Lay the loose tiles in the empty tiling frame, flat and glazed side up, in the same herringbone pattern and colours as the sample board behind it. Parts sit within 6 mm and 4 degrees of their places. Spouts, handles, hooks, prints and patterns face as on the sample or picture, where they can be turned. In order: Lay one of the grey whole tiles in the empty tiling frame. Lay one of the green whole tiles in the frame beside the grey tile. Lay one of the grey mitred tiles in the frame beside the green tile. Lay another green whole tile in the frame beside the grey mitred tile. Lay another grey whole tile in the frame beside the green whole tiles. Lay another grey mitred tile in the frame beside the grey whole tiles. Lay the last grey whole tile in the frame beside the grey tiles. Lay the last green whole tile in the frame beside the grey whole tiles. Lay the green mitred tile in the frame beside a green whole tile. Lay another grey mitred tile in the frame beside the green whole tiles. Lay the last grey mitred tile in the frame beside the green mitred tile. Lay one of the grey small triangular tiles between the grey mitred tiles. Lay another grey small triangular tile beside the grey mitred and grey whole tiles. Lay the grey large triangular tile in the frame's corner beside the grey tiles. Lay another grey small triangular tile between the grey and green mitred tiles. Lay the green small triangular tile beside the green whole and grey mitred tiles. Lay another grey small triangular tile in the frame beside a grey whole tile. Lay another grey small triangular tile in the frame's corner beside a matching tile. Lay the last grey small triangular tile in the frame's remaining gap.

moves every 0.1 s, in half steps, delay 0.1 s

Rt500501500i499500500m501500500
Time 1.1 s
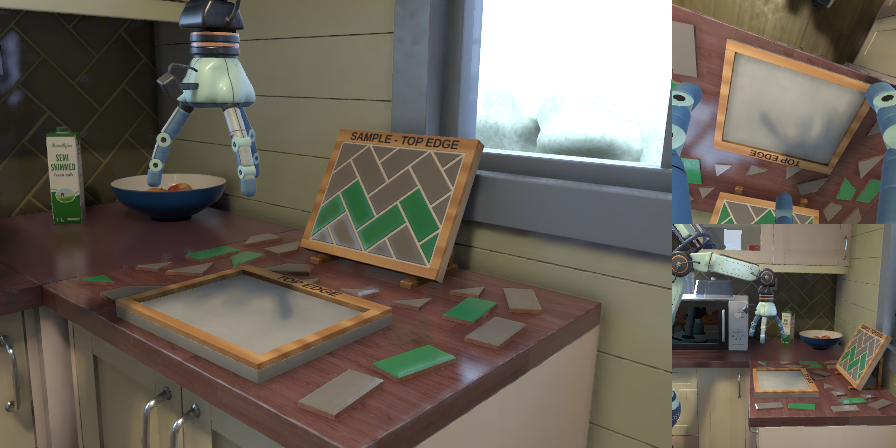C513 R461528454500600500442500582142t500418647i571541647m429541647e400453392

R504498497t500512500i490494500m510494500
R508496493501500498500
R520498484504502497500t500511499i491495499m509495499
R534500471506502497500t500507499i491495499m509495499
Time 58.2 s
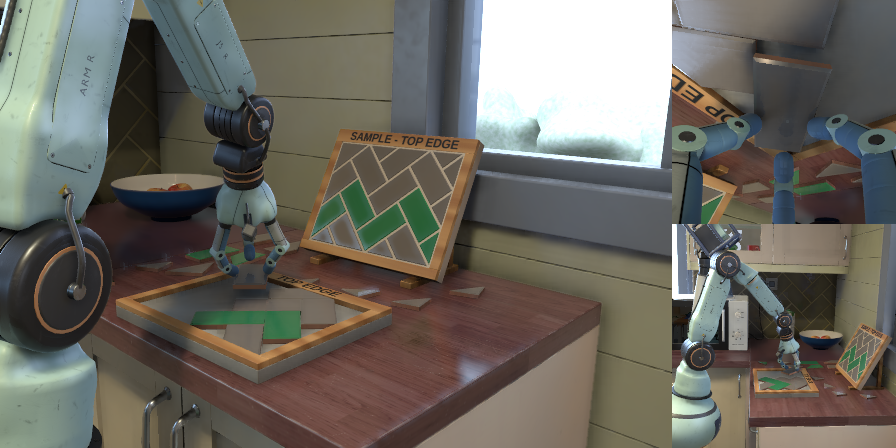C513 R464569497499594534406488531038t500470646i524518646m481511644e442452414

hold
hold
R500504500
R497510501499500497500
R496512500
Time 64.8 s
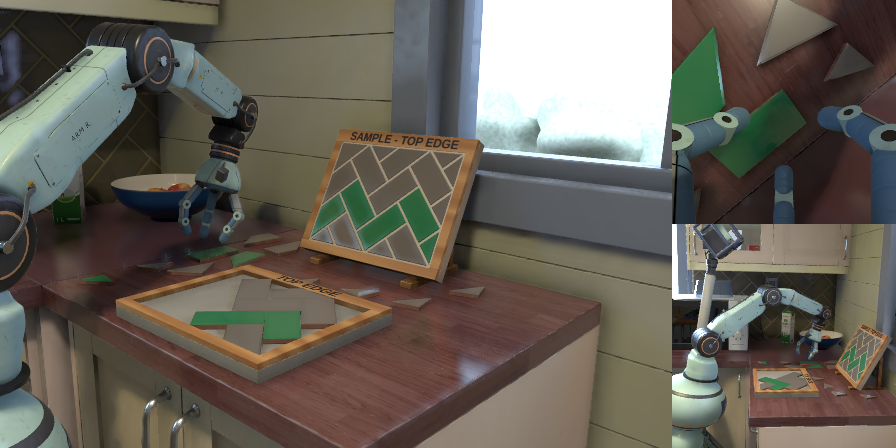C513 R431574563478594473406487531066t500459646i536520647m465520647e420489498

R500504500500500500500
hold
hold
R502508501
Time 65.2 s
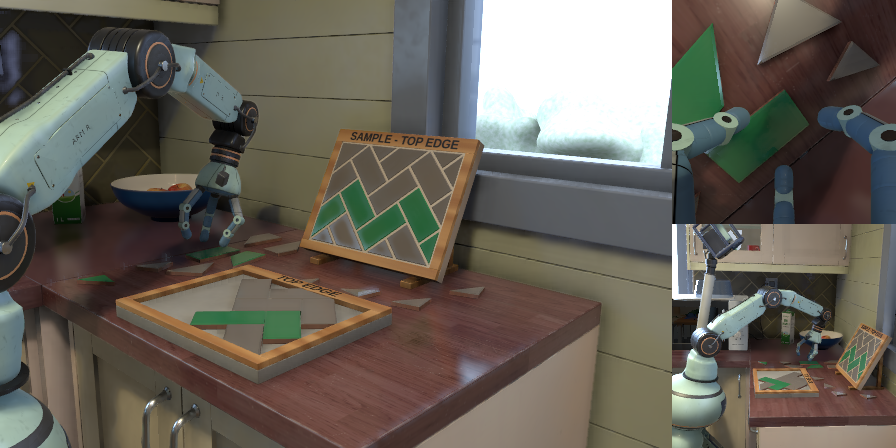C513 R431575563478594473406486531066t500459646i536520647m465520647e420491500

R502514501
R501520503
R501520503
R500518500
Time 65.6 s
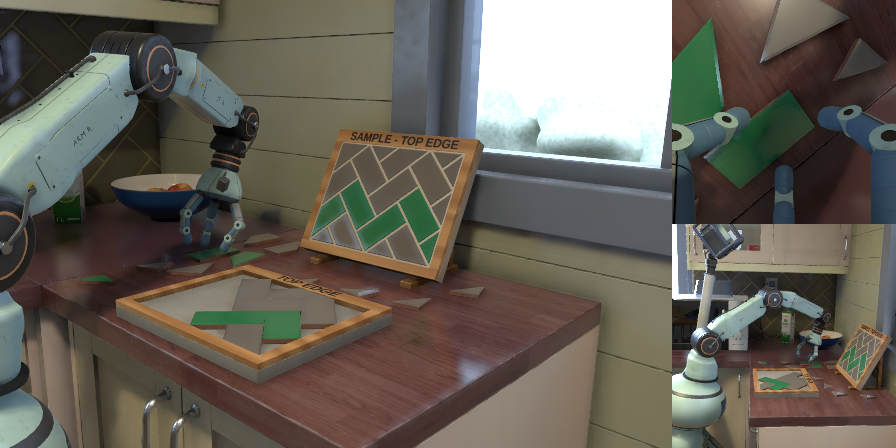C513 R431578563478594473406486531066t500459646i536520647m465520647e421492500

R501512498
R500506500
hold
hold
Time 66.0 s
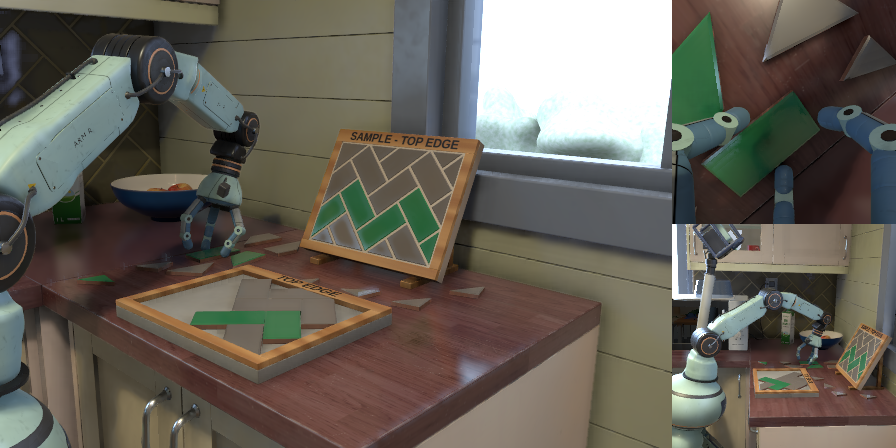C513 R432580563478594473406486531066t500459646i536520647m465520647e421493501

hold
Rt500512500i489494500m510494500
hold
Rt500512500i489494500m511494500
Rt500499499i499499499m502499499
Rt500507498i492496497m509494497
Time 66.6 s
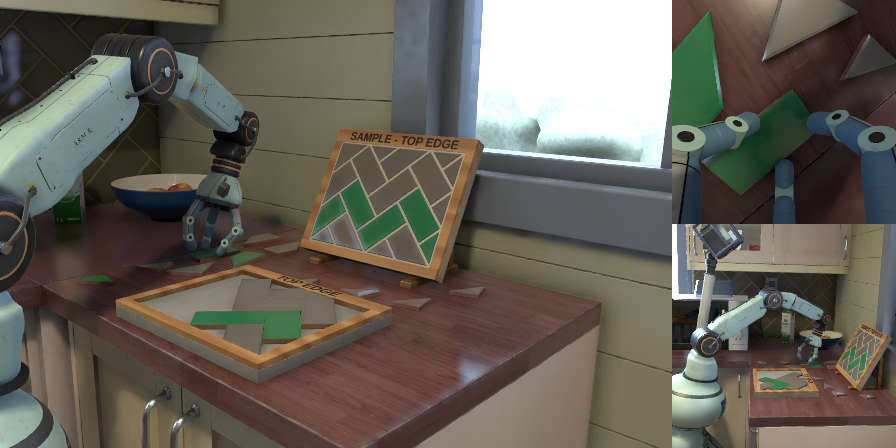C513 R432580563478594473406487531047t500469647i526515647m472517647e421493501

Rt500508497i491495496m511493496
R501494498t500509498i491495497m510493497
R500482496
R503462483499494497500i498499500
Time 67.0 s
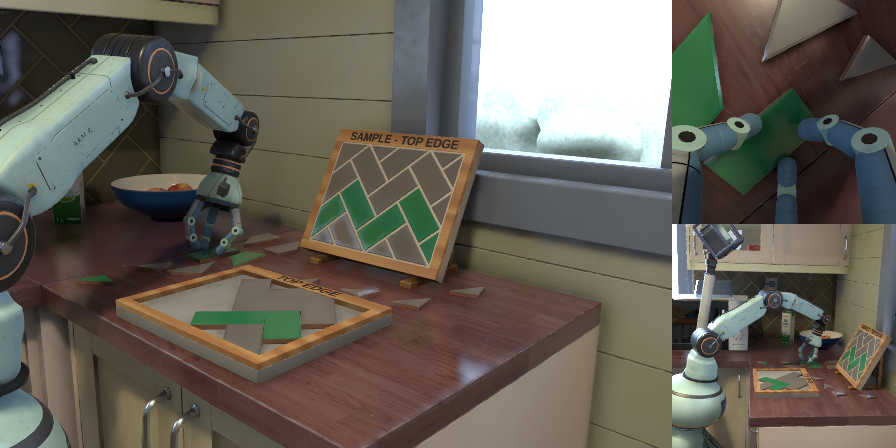C513 R432580563478594473406487531038t500470646i518511644m476518646e421493501

R508442461499486497500
R515440433499480497500
R522456404497474496500
R525474386496470495500
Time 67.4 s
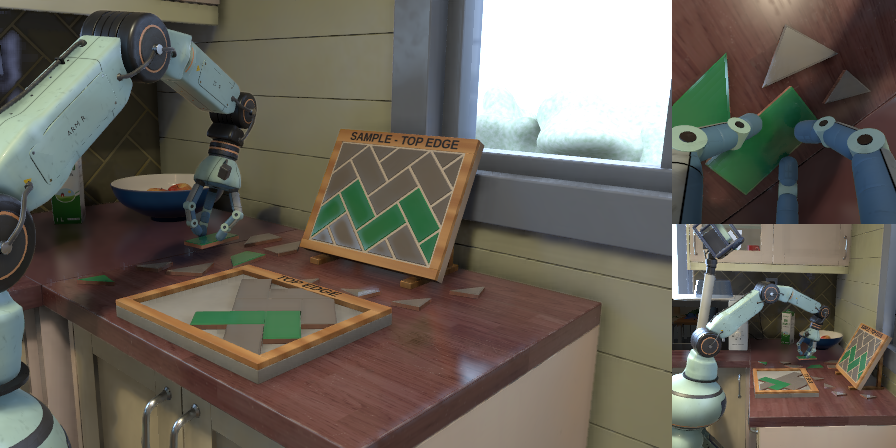C513 R434570555482594471403488523036t500470646i516510643m477518646e420483494

R526488377496470495500
R526498375497470496500
R526500375497470496500
R527500373496470495500
